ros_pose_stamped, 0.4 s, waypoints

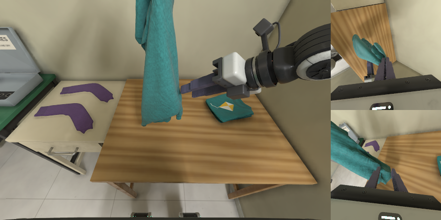R 448 -78 288, 45 60 -66, 24 -80 -55, 40. L 464 32 535, 50 -31 -81, 83 -11 55, 3. Base. Head 0 49. Camera 148 0 542, 66 0 -75, 0 -100 0
right_pose: {position: {x: 0.4481, y: -0.0780, z: 0.2884}, orientation: {x: -0.911, y: -0.042, z: -0.263, w: 0.316}}
right_gripper: {position: 0.0403}
left_pose: {position: {x: 0.4638, y: 0.0320, z: 0.5349}, orientation: {x: 0.739, y: 0.599, z: 0.102, w: 0.289}}
left_gripper: {position: 0.0030}
base: {forward: 0.0000, left: 0.0000, turn_left: 0.000}
head: {pan: 0.001, tilt: 0.851}

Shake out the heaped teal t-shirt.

right_pose: {position: {x: 0.4409, y: -0.0964, z: 0.2965}, orientation: {x: -0.915, y: 0.007, z: -0.226, w: 0.335}}
right_gripper: {position: 0.0463}
left_pose: {position: {x: 0.4637, y: 0.0320, z: 0.5348}, orientation: {x: 0.739, y: 0.599, z: 0.102, w: 0.289}}
left_gripper: {position: 0.0052}
